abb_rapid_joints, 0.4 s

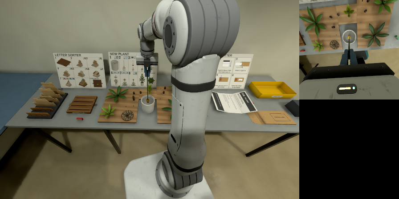R joints 1 13 101 0 66 -164, 540 -4 323, 0 0 -100, -29 -96 -1, 5. Torso joints 485. Base. Camera -1 130 739, 63 -17 -75, -26 -97 0
MoveAbsJ [0.6,12.9,101.2,0.3,65.6,-164.2], vmax, fine, tool0;
g_MoveTo 5.3;
Set_torso [484.7];
Set_base [0.0,0.0,0.0];

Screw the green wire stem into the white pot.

MoveAbsJ [0.8,13.4,101.8,0.3,64.5,-164.3], vmax, fine, tool0;
g_MoveTo 0.3;
Set_base [0.1,0.0,0.0];
